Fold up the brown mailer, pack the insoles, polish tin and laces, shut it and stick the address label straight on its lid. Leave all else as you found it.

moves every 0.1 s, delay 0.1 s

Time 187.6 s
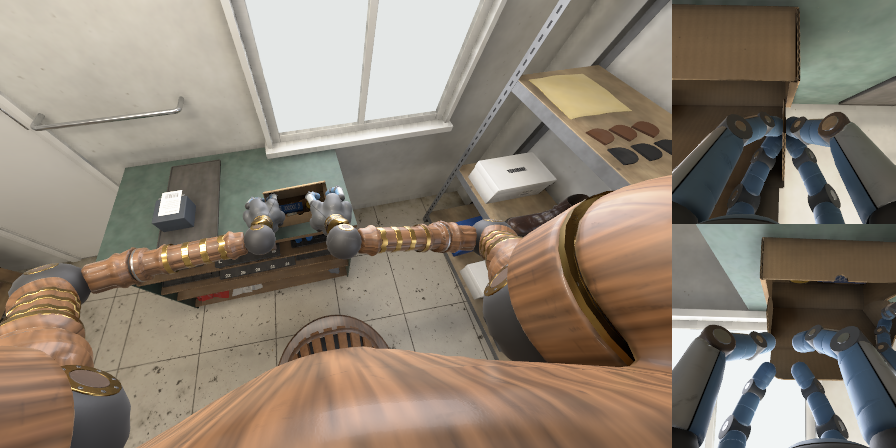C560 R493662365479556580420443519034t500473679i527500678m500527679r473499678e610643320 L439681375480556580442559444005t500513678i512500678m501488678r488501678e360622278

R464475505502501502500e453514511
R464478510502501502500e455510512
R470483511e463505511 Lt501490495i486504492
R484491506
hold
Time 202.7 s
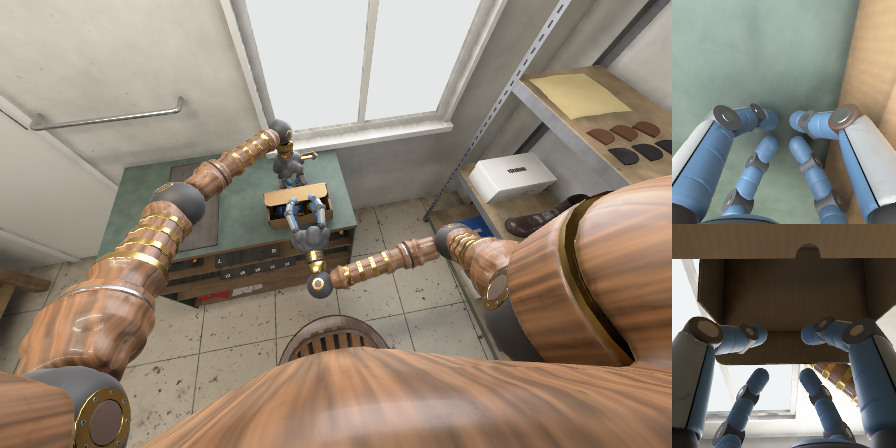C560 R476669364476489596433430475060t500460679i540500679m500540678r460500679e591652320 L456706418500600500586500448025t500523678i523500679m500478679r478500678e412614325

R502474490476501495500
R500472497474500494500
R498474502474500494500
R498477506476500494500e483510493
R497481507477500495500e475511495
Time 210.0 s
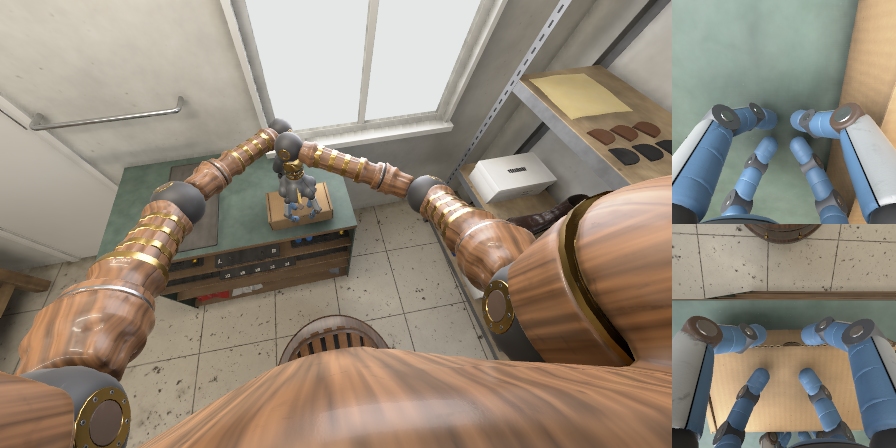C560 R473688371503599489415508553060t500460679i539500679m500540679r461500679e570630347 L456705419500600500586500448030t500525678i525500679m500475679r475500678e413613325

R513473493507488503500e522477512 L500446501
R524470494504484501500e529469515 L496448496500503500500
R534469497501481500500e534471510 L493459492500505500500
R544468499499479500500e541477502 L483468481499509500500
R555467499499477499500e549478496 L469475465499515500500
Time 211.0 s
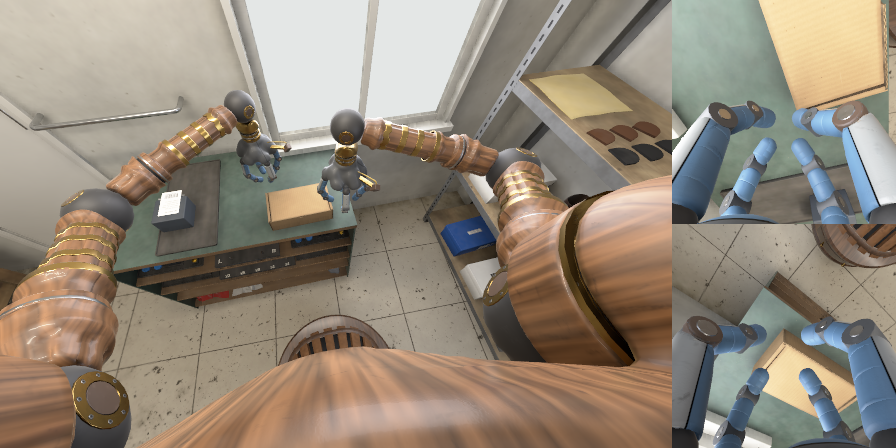C560 R513662368499600501401499488060t500460679i539500679m500540679r460500679e615605346 L434671400500600502560501420033t500527678i527500679m500474679r473500679e378605311

R554498488499479499500e546484470 L443499482498523500500e470491474
R554498486499479499500e545486465 L442500485499522500500e473492475
R554498484499479499500 L442500487499522500500e476492476
R555498483500479499500 L441500488499522500500e478491477
R556499481500479500500 L442501489500521500500e481491480
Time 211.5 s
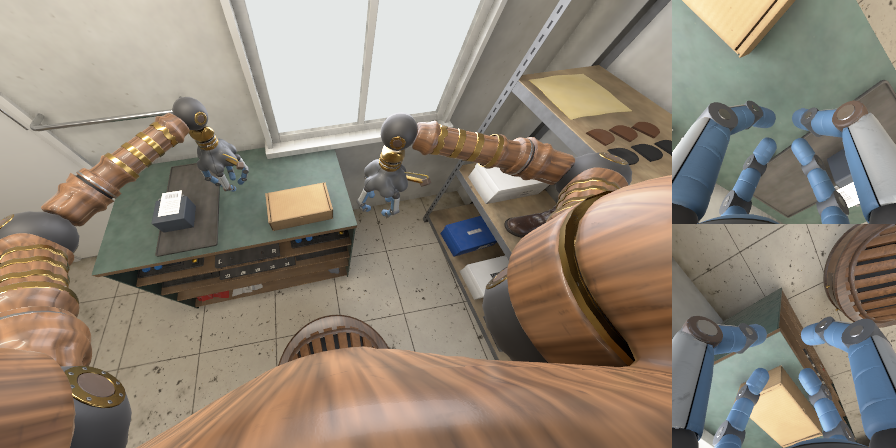C560 R543661361500600500414500449060t500460679i539500679m500540679r460500679e642595328 L403670391500600500521500402033t500527678i527500679m500474679r473500679e360601295

R556499480499479500500 L442501491500521501500e484491481
R557499478499480499500 L442501492500521501500e487491485
R553499478500481499500 L442502494500520500500e489492487
R545499480500483499500 L442503496500520500500e492492491
R530499486500489499500 L442503498500520501500e495491496
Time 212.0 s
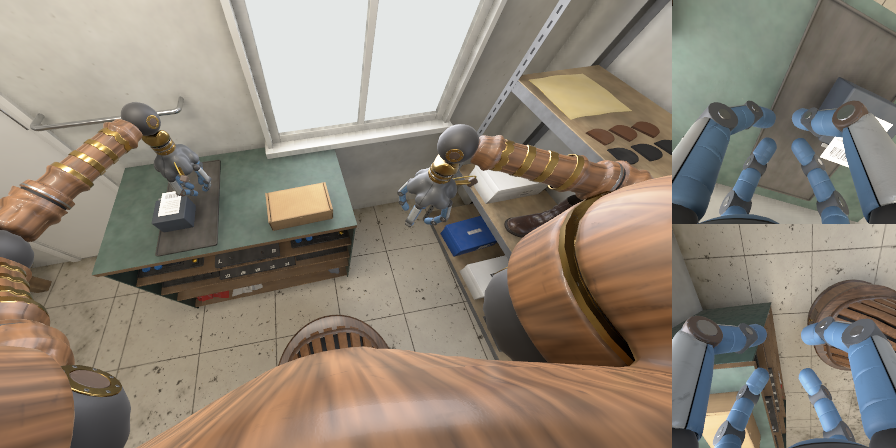C560 R573661351499600500440500420060t500460679i539500679m500540679r460500679e664585298 L371671387501600500481500402033t500527678i527500679m500474679r473500679e350596284

R512499494 L442504501500519501500e498492500
L446505503501517501500e500494504
L454505504501515501500e502494507
L470502502500510501500
R501499498500500500500 L488499500
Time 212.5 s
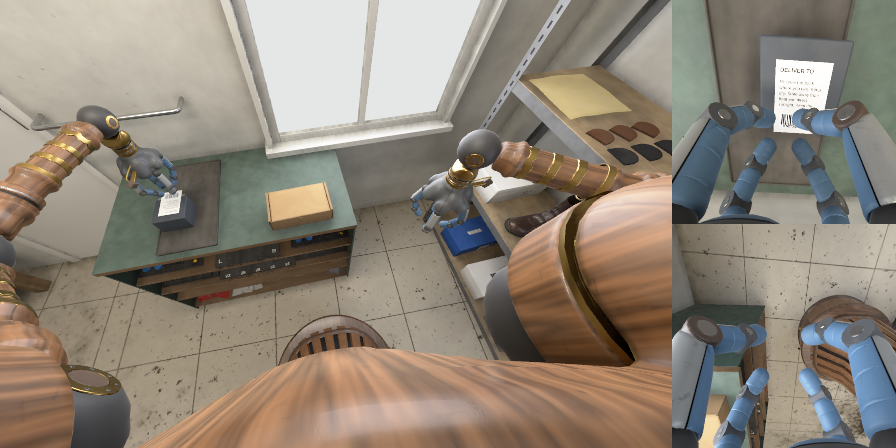C560 R581661348500600500448500415060t500460679i539500679m500540679r460500679e668582289 L342674387501600500449500414033t500527678i527500679m500474679r473500679e349592283

R501499498 L499498499501501501500
hold
Lt500503500i503500500m500501500r502500500
L501500500t500512499i507500499m500507500r507500500
Lt500522505i513500504r507500500
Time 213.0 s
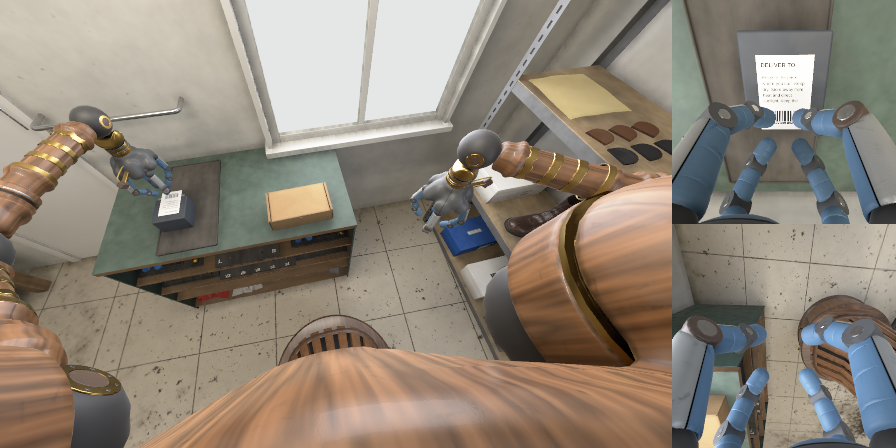C560 R581660348500600500448500415060t500460679i539500679m500540679r460500679e667582289 L338674387500600500446500416033t500527678i527500679m500474679r473500679e349591284

Lt500526506i516500505m500507500r507500500
Lt500526505i517500505m500507500r507500500
Lt500527502i517500504r506500500
Lt500527500i517500503
Lt500527498i517500502
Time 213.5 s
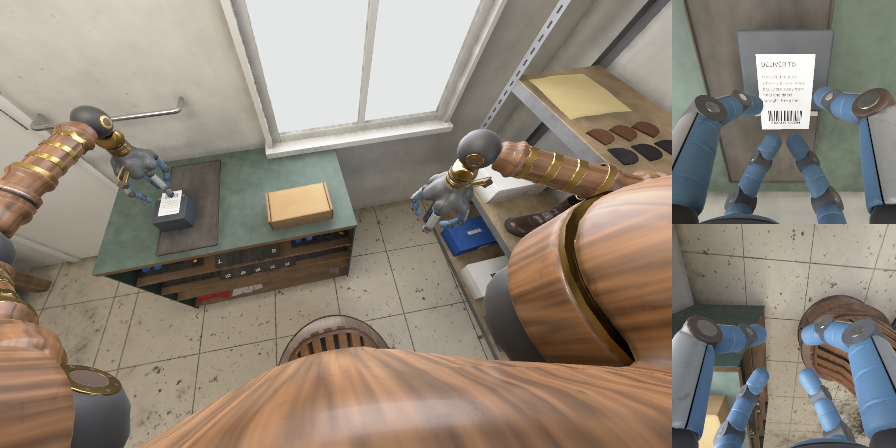C560 R581660348500600500448500415060t500460679i539500679m500540679r460500679e667582289 L338674388500600500446500416060t500563684i548500684m500483679r483500679e349591284

Lt500527496i518500501
Lt500527494i518500500
Lt500526492i518500500
Lt500521493i518500499
Lt500516494i518500498
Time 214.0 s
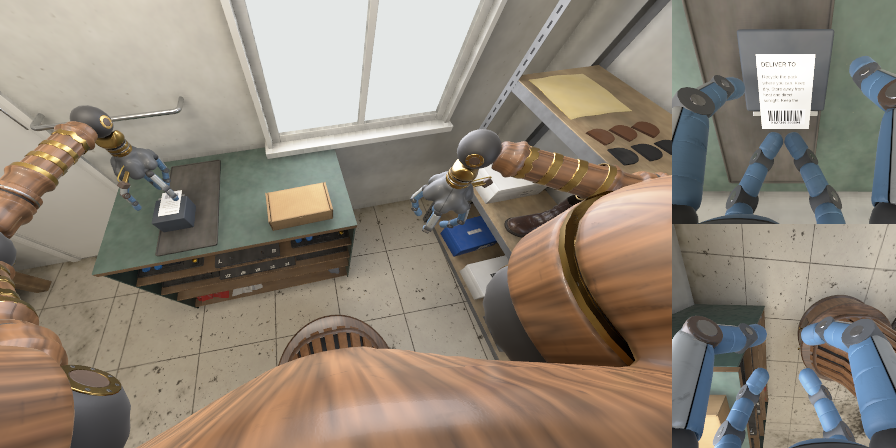C560 R581660348500600500448500415060t500460679i539500679m500540679r460500679e667582289 L338674388500600500446500416101t500606678i574500686m500485679r485500679e349591284

Lt500510496i518500497
L499501502t500509496i518500496
L498504506t500508497i518500495
L498507510i516500495
L498509512t500506497i514500494
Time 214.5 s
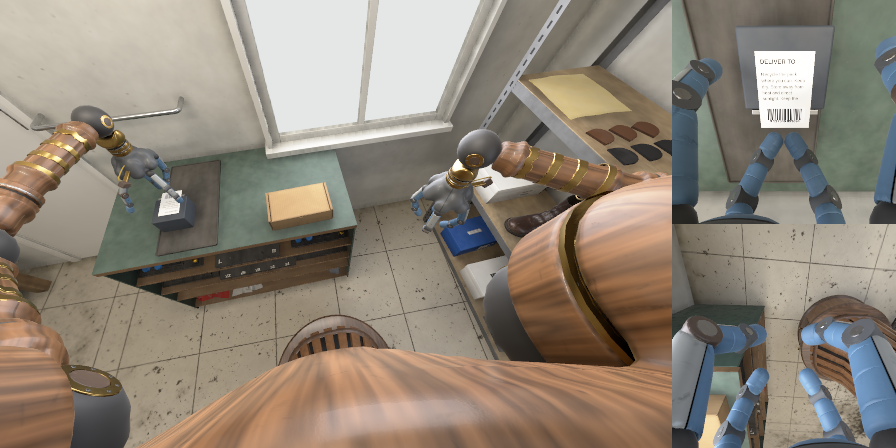C560 R581660348500600500448500415060t500460679i539500679m500540679r460500679e667582289 L338675389500600500446500416121t500626671i601500682m500485679r485500679e350592286

L498510511t500506497i512500494
L498510509i511500494
L498510508500499501500i512500494
L498512507i510500495
L500512505500500500500
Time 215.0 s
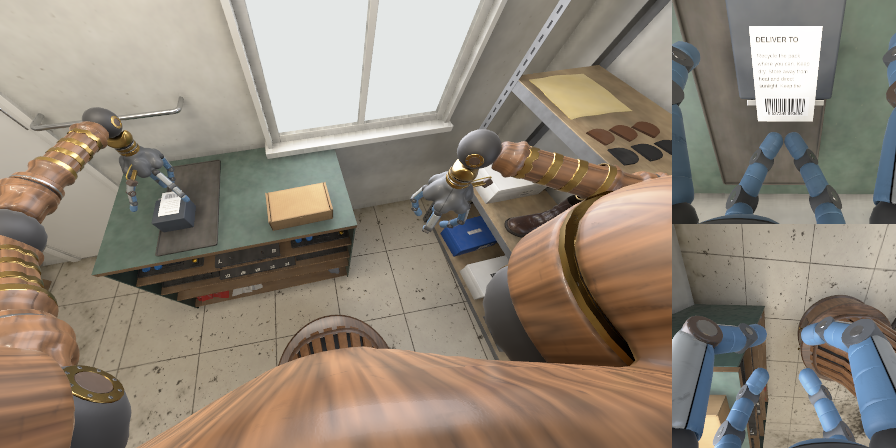C560 R581660348500600500448500415060t500460679i539500679m500540679r460500679e667582289 L336681395500600500447500415129t500634667i620500674m500485679r485500679e356594294

L500510503499500500500i503500498
L500506502
hold
hold
L500501498
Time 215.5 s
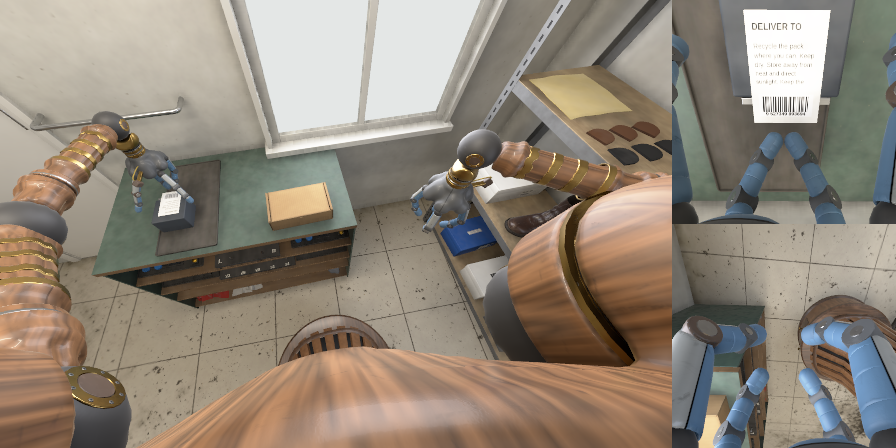C560 R581661348500600500448500415060t500460679i539500679m500540679r460500679e667582288 L336686397500600498447499415129t500634667i626500670m500485679r485500679e360595298

L500509499
L500517500499500500500
L501515497497500499500
L501508493495500499500
L502500491494500499500
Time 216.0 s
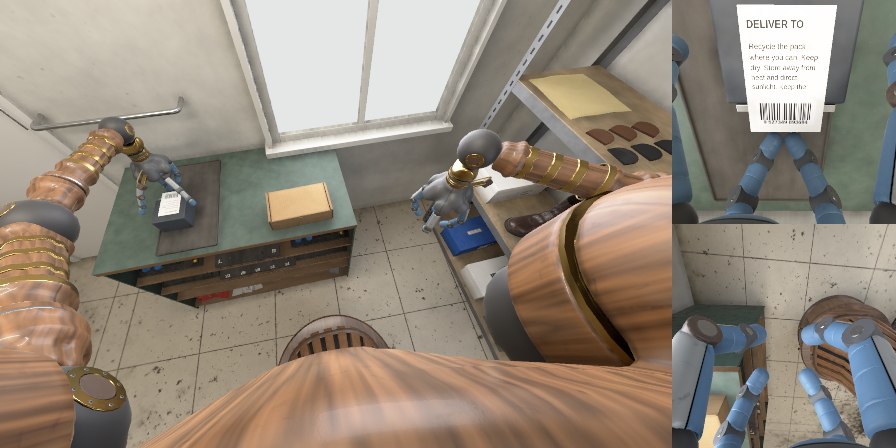C560 R581660348500600500448500415060t500460679i539500679m500540679r460500679e667582289 L336692397501600496447497415129t500634667i627500670m500485679r485500679e364598301

L502495491493500499500
L502491492494500499500
L502489494495500499500
L501488495495500499500
L501488495495500499500
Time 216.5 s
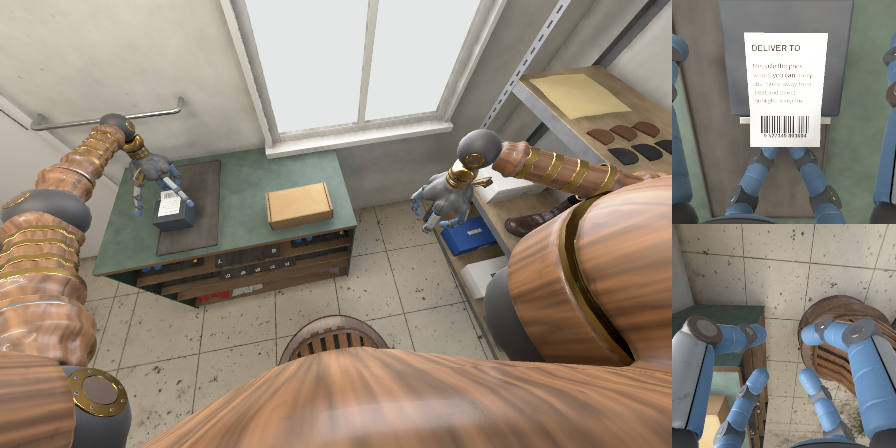C560 R581660348500600500448500415060t500460679i539500679m500540679r460500679e667582289 L337689393503599485447489416129t500634667i627500670m500485679r485500679e368596307

L502489493495500499500
L502490492496500499500
L501492492499500500500
L501494491501500501500e485496485
L501497493e490497491
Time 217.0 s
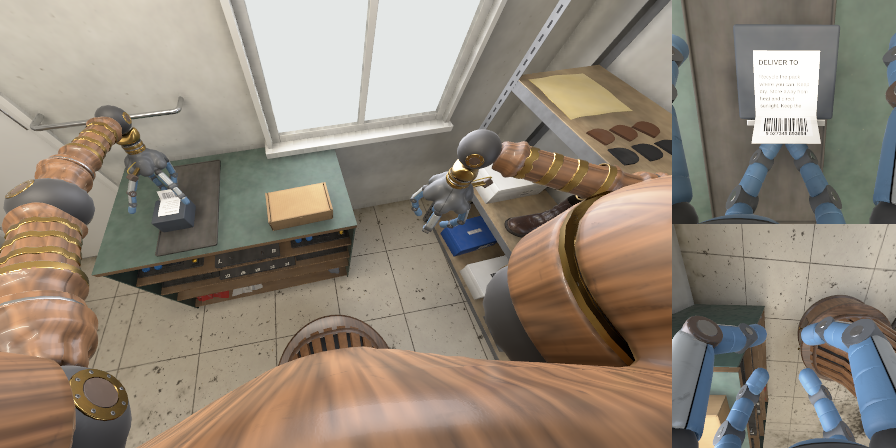C560 R581661347500600500448500415060t500460679i539500679m500540679r460500679e667582288 L338684390505598479446484417129t500634667i627500670m500485679r485500679e368593308

L500498497501500499500
L501499499
L501499499500500500500
hold
Lt500485509i493500504
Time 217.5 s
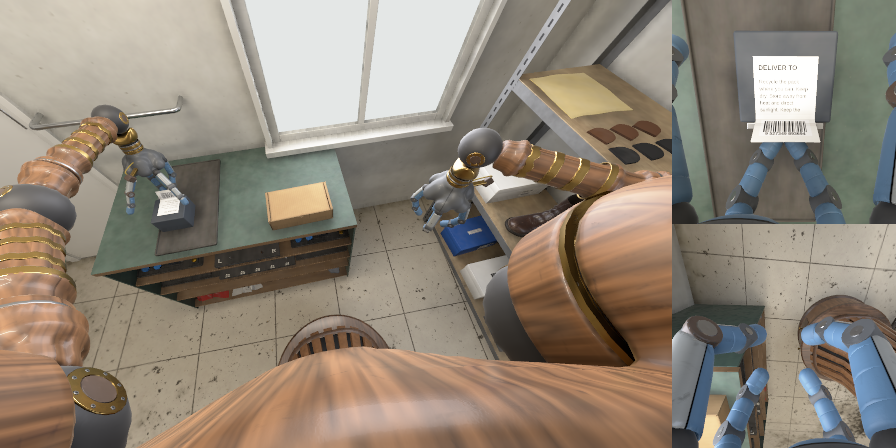C560 R581660348500600500448500415060t500460679i539500679m500540679r460500679e667581289 L338683389504598480446485417129t500634667i627500670m500485679r485500679e365591305

Lt500482509i484500507
L500499498t500470514i483500508
Lt500469511i483500507
Lt500469509i483500506
Lt500468506i483500505
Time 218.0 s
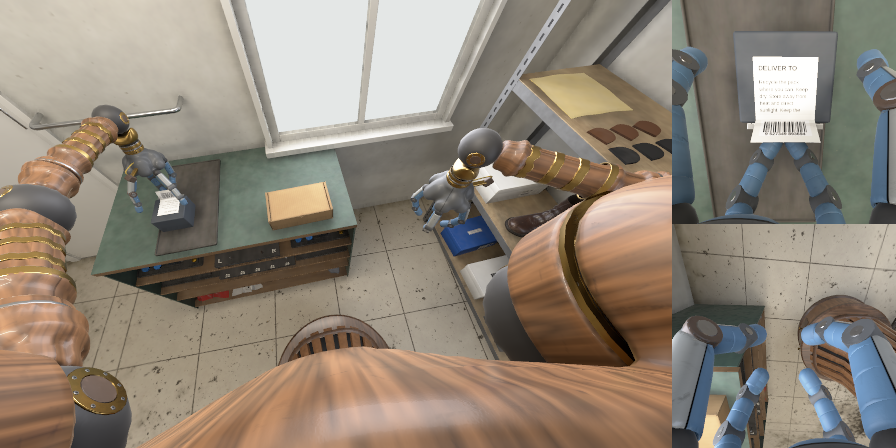C560 R581660348500600500448500415060t500460679i539500679m500540679r460500679e668581289 L338683389504598480446485417099t500604682i610500678m500485679r485500679e364591305

Lt500468502i482500504
Lt500468500i482500503
Lt500471498i482500503
Lt500476498i482500502
Lt500478497i483500501
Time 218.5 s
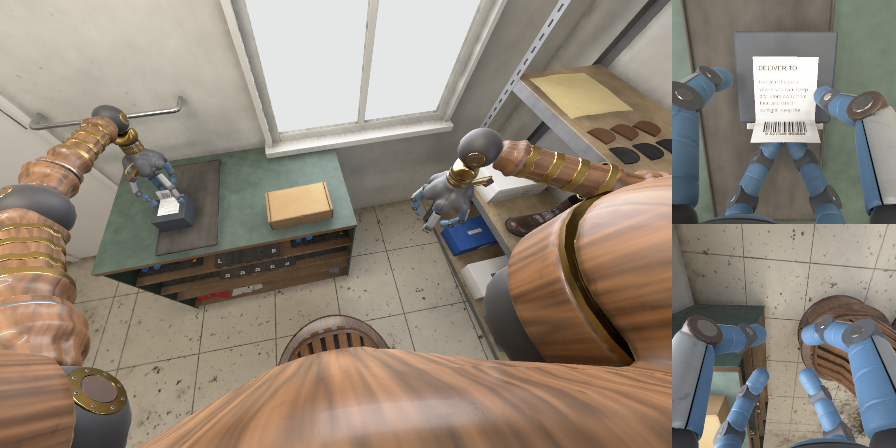C560 R581660348500600500448500415060t500460679i539500679m500540679r460500679e668581289 L338683389504598480446485417050t500554686i584500684m500485679r485500679e364591305

Lt500479496i484500501
Lt500479495i486500500
Lt500483495i487500500
Lt500490497i487500500
Li488500500
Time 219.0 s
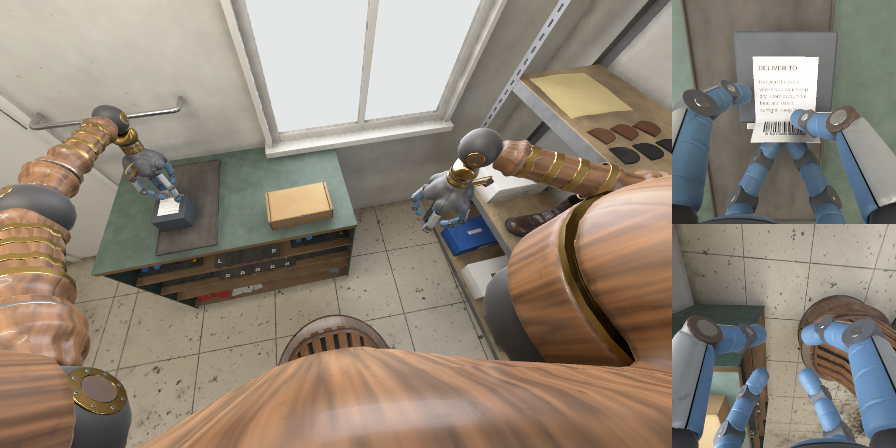C560 R581660348500600500448500415060t500460679i539500679m500540679r460500679e668581289 L338683389504598480446485417017t500521680i561500686m500485679r485500679e364591305

Li488500500
Li488500499
Li487500498
Li487500498
Li488500498
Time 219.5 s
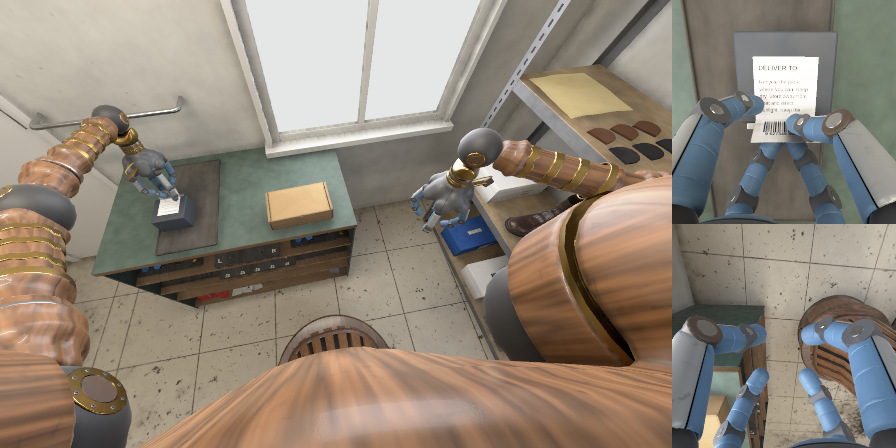C560 R581660348500600500448500415060t500460679i539500679m500540679r460500679e668581289 L338683389504598480446485417013t500517679i543500685m500485679r485500679e364591305

Li488500498
Li488500497
Li488500497
Lt500497500i489500497m500503500r503500500
Lt500495500i489500498m500505500r505500500
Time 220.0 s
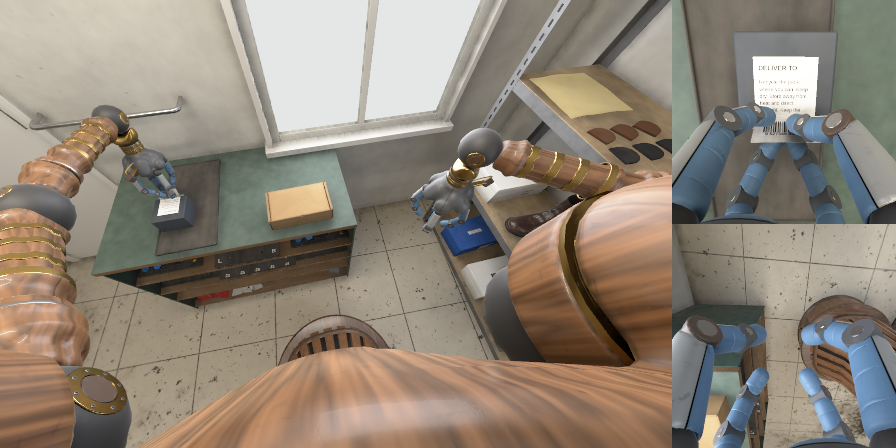C560 R581660348500600500448500415060t500460679i539500679m500540679r460500679e668581289 L338683389504598480446485417013t500517679i525500681m500485679r485500679e364591305

Lt500495500i491500499m500506500r505500500
Lt500495500i493500499m500506500r506500500
Lt500500499i493500499m499502499r502500499
Lt500498499i497500499m500504498r503500498
Lt500494497i493500496m500509495r509500495
